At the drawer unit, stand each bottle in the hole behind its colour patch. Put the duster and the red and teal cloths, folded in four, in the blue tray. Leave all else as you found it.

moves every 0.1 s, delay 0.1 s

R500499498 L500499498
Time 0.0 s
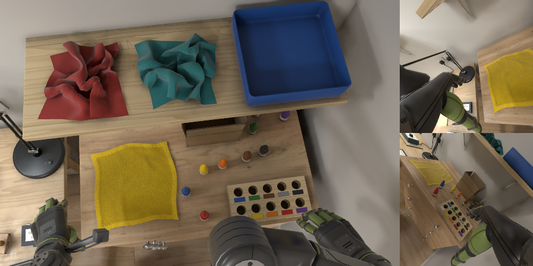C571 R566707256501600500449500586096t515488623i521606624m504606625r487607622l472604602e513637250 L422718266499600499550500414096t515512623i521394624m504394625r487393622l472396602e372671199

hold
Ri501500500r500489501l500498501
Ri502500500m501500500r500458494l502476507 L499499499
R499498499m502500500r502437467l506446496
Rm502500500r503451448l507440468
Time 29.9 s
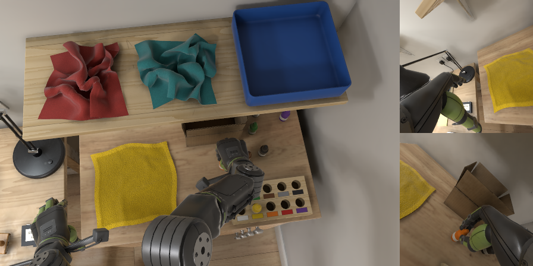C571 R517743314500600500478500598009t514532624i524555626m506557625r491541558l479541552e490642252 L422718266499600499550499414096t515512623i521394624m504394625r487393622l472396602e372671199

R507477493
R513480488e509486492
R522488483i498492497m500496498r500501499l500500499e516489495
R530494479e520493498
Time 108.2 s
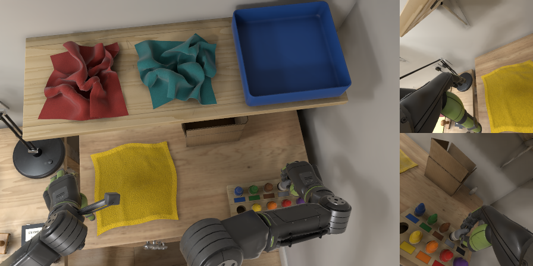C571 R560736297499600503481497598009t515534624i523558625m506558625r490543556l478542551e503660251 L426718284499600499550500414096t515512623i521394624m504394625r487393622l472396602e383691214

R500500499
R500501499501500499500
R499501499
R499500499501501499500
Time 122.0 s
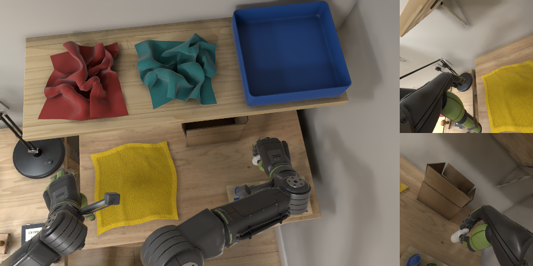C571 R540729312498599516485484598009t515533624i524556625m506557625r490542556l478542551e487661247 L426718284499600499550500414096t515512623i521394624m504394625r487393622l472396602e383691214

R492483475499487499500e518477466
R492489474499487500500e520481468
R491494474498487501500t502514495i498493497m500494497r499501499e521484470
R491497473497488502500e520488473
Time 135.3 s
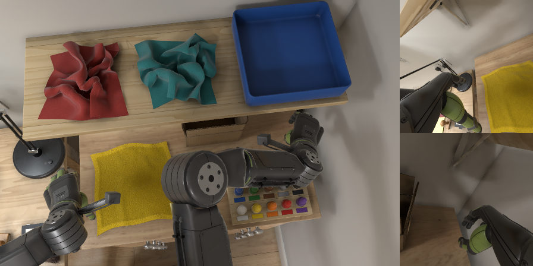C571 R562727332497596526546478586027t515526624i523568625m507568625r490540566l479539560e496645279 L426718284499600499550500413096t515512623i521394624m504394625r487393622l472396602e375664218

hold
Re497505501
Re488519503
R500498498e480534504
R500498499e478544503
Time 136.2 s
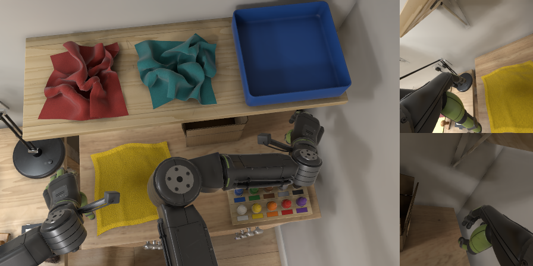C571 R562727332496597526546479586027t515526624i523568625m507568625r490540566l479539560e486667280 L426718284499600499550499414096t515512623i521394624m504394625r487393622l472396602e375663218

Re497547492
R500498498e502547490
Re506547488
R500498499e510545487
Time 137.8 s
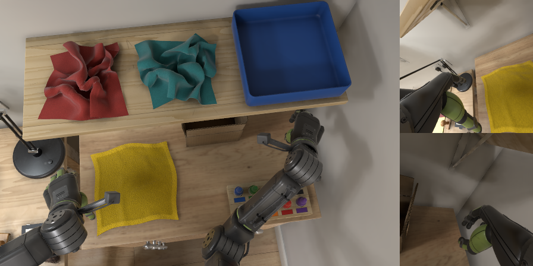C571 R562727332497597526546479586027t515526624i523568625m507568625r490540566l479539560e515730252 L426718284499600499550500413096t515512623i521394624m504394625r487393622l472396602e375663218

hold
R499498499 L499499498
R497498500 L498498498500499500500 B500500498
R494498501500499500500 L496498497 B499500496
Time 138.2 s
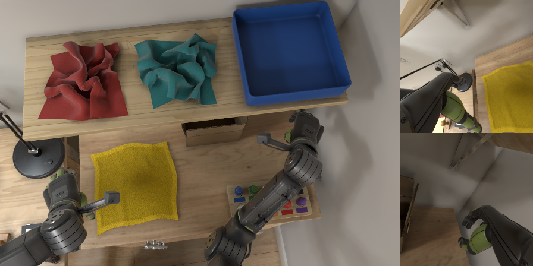C571 R562727332496596526546479586027t515526624i523568625m507568625r490540566l479539560e515730252 L426718284499600499550499413096t515512623i521394624m504394625r487393622l472396602e375663218

R491498503 L493499497501499500500 B499499494
R488498505500498500500 L491499496501498500500 B499499492
R486499507500498500500 L489499496500498500500 B498499489
R483499509500497500500 L487499496500497500500 B498499487
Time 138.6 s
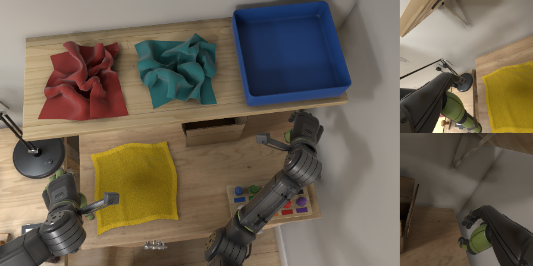C571 R562727332496597526546479586027t515526624i523568625m507568625r490540566l479539560e516730251 L426718284499600500551500414096t515512623i521394624m504394625r487393622l472396602e375663218

R480498509501497500500 L485498495500497500500 B498498485
R478498510501497500500 L484498495500497500500 B498498483
R476499512500496500500 L482499495500496500500 B497499482
R474499513500496500500 L481499494500496500500 B497499480
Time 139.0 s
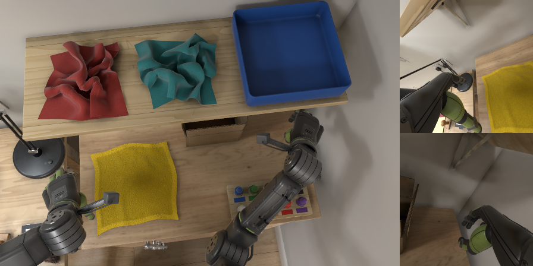C571 R562727332496596526547478586027t515526624i523568625m507568625r490540566l479539560e517729250 L426718284499600499550500414096t515512623i521394624m504394625r487393622l472396602e374663220

R472497513500496500500 L479499494500496500500 B497498479
R471498515500495500500 L478499494500496500500 B497498478
R470499516500495500500 L478499494500495500500 B496498477
R470498515501496500500 L478498494500495500500 B496498477
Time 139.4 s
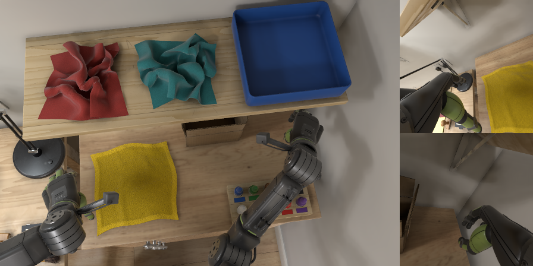C571 R562727332496597526546479586027t515526624i523568625m507568625r490540566l479539560e518728247 L425718284499600499550500414096t515512623i521394624m504394625r487393622l472396602e373663221

R468498515501495500500 L477498493500495500500 B496497476
R468498516500495500500 L477499493500495500500 B496497476
R469498516500495500500 L477500493500495500500 B497498476
R469499516500495500500 L477499494500496500500 B497498477
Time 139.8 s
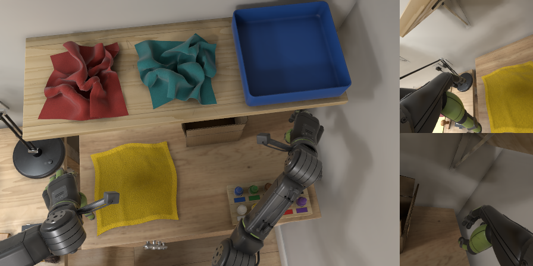C571 R562727332497597526546479586027t515526624i523568625m507568625r490540566l479539560e520727245 L426718284500600499551500414096t515512623i521394624m504394625r487393622l472396602e372663223

R470498515501496500500 L476499494500496500500 B497498478
R471498514501496500500 L478499494500496500500 B496498478
R473498513500496500500 L480499494500496500500 B496498479
R475498513500496500500 L481499494500496501500 B497498480
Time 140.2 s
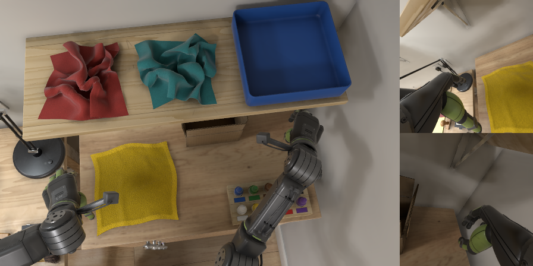C571 R562727332497596526546478586027t515526624i523568625m507568625r490540566l479539560e522725242 L426718284500600499550500414096t515512623i521394624m504394625r487393622l472396602e371662224

R476498512500496500500 L482499494500496501500 B498498482
R478499511500497500500 L484499496500496500500 B498499484
R480499510501497500500 L485499497 B498499485
R482499508501497500500 L487499496500498500500 B498499487
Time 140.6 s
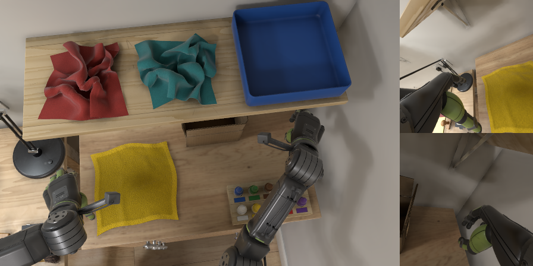C571 R562727332497597526546479586027t515526624i523568625m507568625r490540566l479539560e523723240 L426718284499600499551500414096t515512623i521394624m504394625r487393622l472396602e371662226

R486497506500498500500 L489499496500498500500 B498499489
R489498504500499500500 L492499496500498500500 B498499492
R492499503500499500500 L494499497 B499499494
R495499502 L496499498500499500500 B499499496
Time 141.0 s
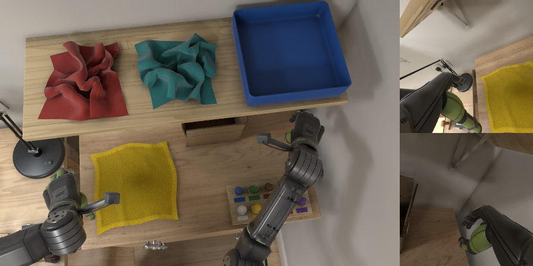C571 R562727332497597526547479586027t515526624i523568625m507568625r490540566l479539560e524722239 L426718284499600499550500414096t515512623i521394624m504394625r487393622l472396602e371662226

hold
hold
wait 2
Li501500500r500507501l500501500
Li502500500m501500500r500533498l502518507
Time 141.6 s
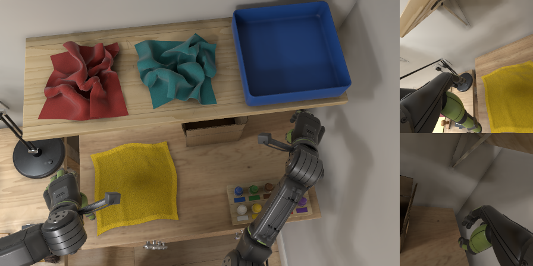C571 R563727332497597526547479586027t515526624i523568625m507568625r490540566l479539560e525722238 L426718284499600499550500414096t515512623i521394624m504394625r487393622l472396602e371662226

Lm502500500r502561474l505549500
Li502500500r502553453l507561474
Lr504528453l505542452
Lr502506474l503514463
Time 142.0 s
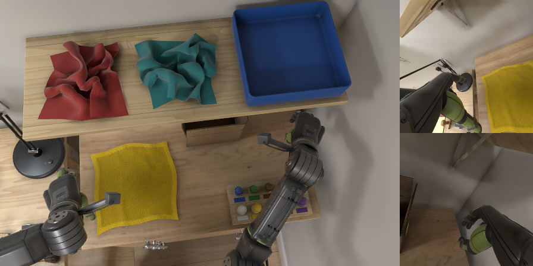C571 R563727332497597526547479586027t515526624i523568625m507568625r490540566l479539560e525722238 L426718283499600499550500414096t515512623i523395624m506394625r489455595l476448600e371662226

Lr500501492l500500482
Lr500499495l500498494
hold
L503501497499499497500r500500498
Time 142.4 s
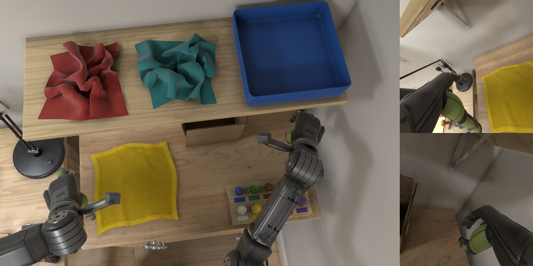C571 R563727332497597526547479586027t515526624i523568625m507568625r490540566l479539560e525722238 L426718284499600499550500414096t515512623i524395624m506394625r490460569l478461561e371662226

L510505494498498492500r500500499
L518510490496497487500e501507501
L527513486494496481500e500508500
L535513482492494476500e499512500
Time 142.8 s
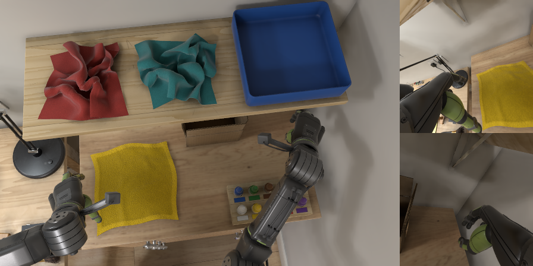C571 R563727332497597526547479586027t515526624i523568625m507568625r490540566l479539560e525722238 L431721281510599496552491415096t515512623i524395624m506394625r490460566l478460559e371664226

L542513477488490471500e498515499
L549508473484487466500e499517499
L554501469480483462500e499521498
L555493468475479459500e498525496
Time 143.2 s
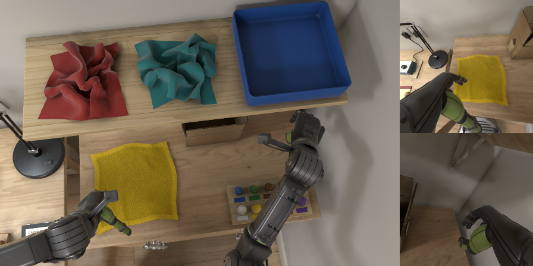C571 R563727332497597526547479586027t515526624i523568625m507568625r490540566l479539560e525722238 L451726272551585485552455428096t515512623i524395624m506394625r490460566l478460559e371670226

L555484469470476457500e496524494
L551473472464473456500e497526493
L546463478457470456500e498528492
L537456486451469457500e497529490
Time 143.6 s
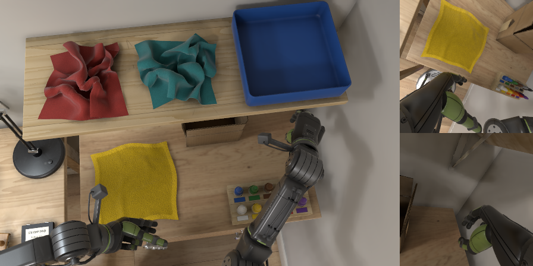C571 R563727332497597526547479586027t515526624i523568625m507568625r490540566l479539560e525722238 L476718259594530487526407475096t515512623i524395624m506394625r490460566l478460559e370680224

L525453496446469458500e499529489
L513455506441470459500e498530487
L502459516436472459500e499530486
L492467523434475460500e500530484
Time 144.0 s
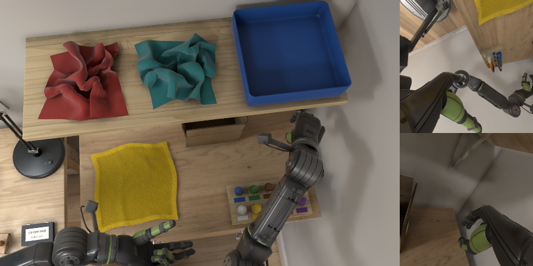C571 R563727332497597526547479586027t515526624i523568625m507568625r490540566l479539560e525722238 L489697259591477534462421548096t515512623i524395624m506394625r490460566l478460559e369692220

L483478528433477461500e500529483
L477490530434480462500e501529482
L474502529435482463500
L472513526438484464500
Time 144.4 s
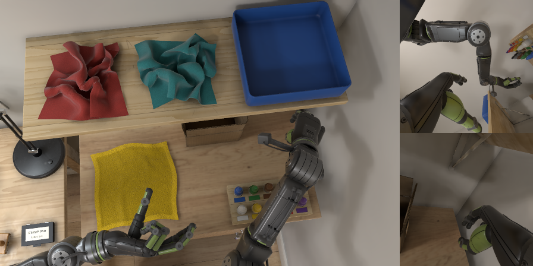C571 R563727332497597526547479586027t515526624i523568625m507568625r490540566l479539560e525722238 L482688273558495581421519558096t515512623i524395624m506394625r490460566l478460559e368702214

L472522522440485465500e502524481
L473527516445486467500e501519483
L476529510450486470500
L479532505454487473500
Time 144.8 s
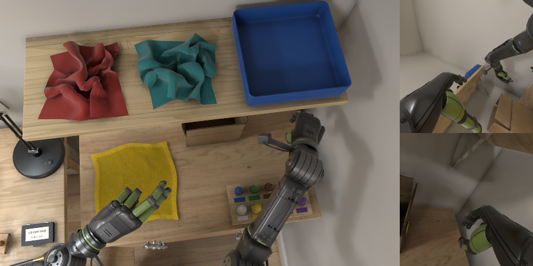C571 R563727332497597526547479586027t515526624i523568625m507568625r490540566l479539560e525722238 L470698282549542576443582491096t515512623i524395624m506394625r490460566l478460559e368711206

L482530501460488477500
L485528498466490481500
L489524496473491484500e500506491
L492519496478493488500e500504493
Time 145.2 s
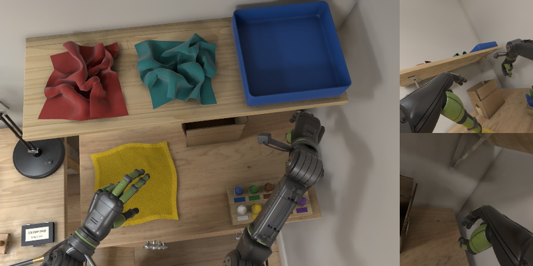C571 R563727332497597526547479586027t515526624i523568625m507568625r490540566l479539560e525722238 L463712283557564551479572434096t515512623i524395624m506394625r490460566l478460559e369717199

L495513496484495492500e501504495
L497507496491497495500e501502498
hold
hold
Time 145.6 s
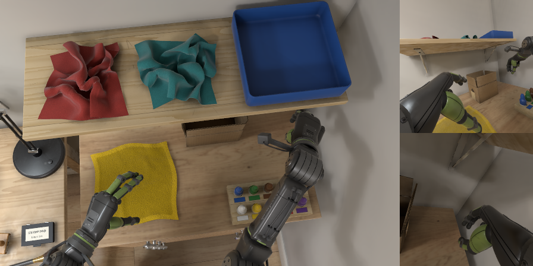C571 R563727332497597526547479586027t515526624i523568625m507568625r490540566l479539560e525722238 L461719281563567540494555417096t515512623i524395624m506394625r490460566l478460559e369719197

hold
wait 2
L500498498
hold
hold
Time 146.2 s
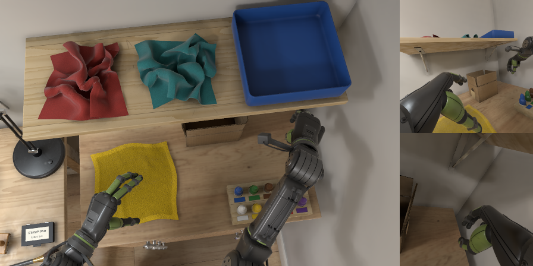C571 R563727332497597526547479586027t515526624i523568625m507568625r490540566l479539560e525722238 L460719281563567540494555416096t515512623i524395624m506394625r490460566l478460559e369719197

hold
R497498496500499500500t500491500i500508500m500508500 L498500500499499501500t500491501i500513501m500509500
R494498493499497499500e506505496 L496500501498499502500t500488501i500515501m500512500
R491497489499494498500e512508492 L494501503498499503500t500486501i500512500m500512500
R488496485498492498500e515510489 L492502504497499505500t500488500i500511500m500512500
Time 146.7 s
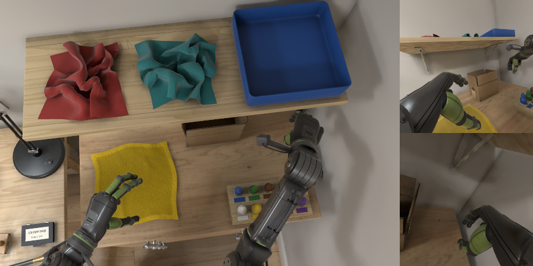C571 R561727330497597525545479587039t515520624i523574625m507574625r490540566l479539560e525723237 L460719281561569539494553416085t515504624i524407626m506402625r490460566l478460559e368718197

R484495481497490498500e519511487 L491503506495499506500t500488500i500512500m500512500
R480496478497488498500e524511485 L489504507495498507500t500488500i500512500m500512500
R478495476497487497500e526510484 L487505508494498508500t500490500i500505500m500510500
R477495475496486497500e520507487 L486505508494498508500t500497500i500503500m500505500
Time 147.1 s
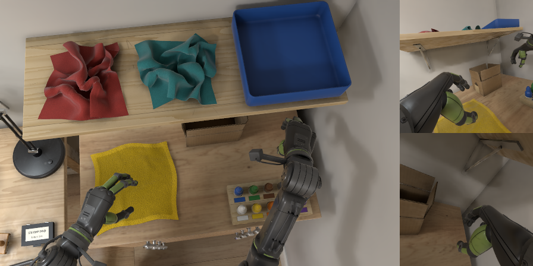C571 R555726323497598521531481593044t515517624i523576625m507576625r490540566l479539560e533728231 L455722284554576536492547412055t515489624i524421625m506417625r490460566l478460559e366713201

R476496475496486497500 L486505509494498508500t500498500m500503500
R475496477496486497500 L487505509493498508500t500498500i500503500
R472497481496487498500 L487505508493498508500t500492499i499505499m500505499r500500498l501500498
R468498485496487499500 L487505508494497509500t500499500i500499500m500501500r499500500l501500500
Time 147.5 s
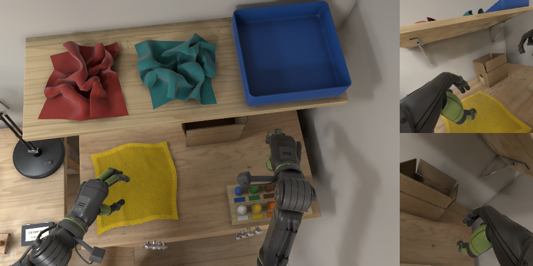C571 R545724312499599516511484598044t515517624i523576625m507576625r490540566l479539560e538731226 L449725288544585529489537408045t515484624i524424626m506423625r490460566l478460559e364707205

R462500489496488499500e501500500 L487505509494497509500i500498500r500500501
R459501492497489499500e502499502 L487505509494498508500r500500501
R459502494497489499500e496498504 L487505509494498508500
R457501494497489499500e499496506 L487505509494498508500
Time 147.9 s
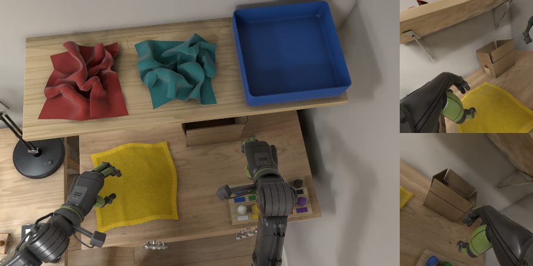C571 R529725307499599510493490599044t515517624i523576625m507576625r490540566l479539560e538732226 L443728292531592522489527404043t515482624i524424625m506424625r490460566l479461559e365702210

R457501494496489499500e497495507 L487506508494498508500
R458503494496489499500e496495508 L487506508493498509500
R457503494497489500500e497494509 L487505509493498509500
R458503495497490500500e494494509 L487506509494497508500
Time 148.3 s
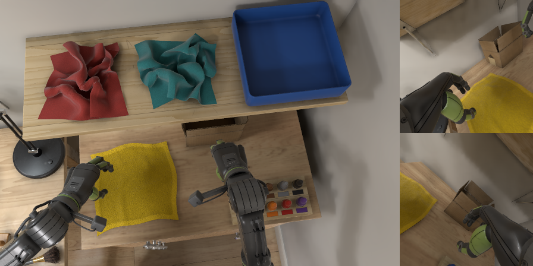C571 R510726305499600505476495597044t515517624i523576625m507576625r490540566l479539560e536730228 L436731295519597514489516402043t515483624i524424625m506424625r490460566l479461559e366698214

R460505499497490499500e494492510 L487506509494497508500
R461509503498491499500e494492510 L488507510494498508500
R465514508499493500500e497492509 L489510511494498508500
R467518512500495501500e496493509 L491511513495498507500
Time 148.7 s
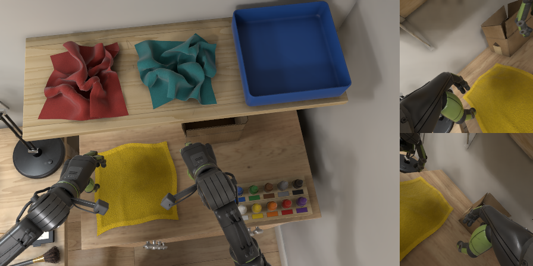C571 R493729305501600500462500593044t515517624i523576625m507576625r490540566l479539560e534727233 L430734300507600505491505401043t515483624i524424625m506424625r490460566l479461559e370695219

R469520515500496501500e497491510 L492514515
R469523517500497501500e492491510 L492517516
R471523519501497501500e492489512 L493519518500500501500
R474524520501497501500e494486514 L494520519
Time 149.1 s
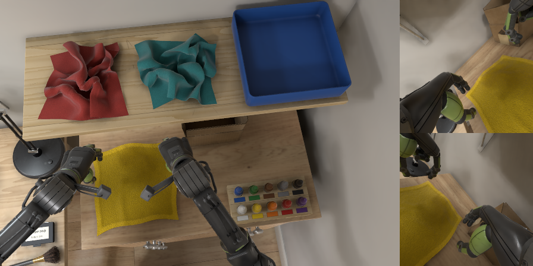C571 R479738311501600499456501590044t515517624i523576625m507576625r490540566l479539560e532723237 L426741306500600500492500400043t515483624i524424625m506424625r490460566l479461559e374695223

R483523523e494485514 L496521517
R490522523e490488510 L497520513
R495521516 L499518507
R498519509 L499515502
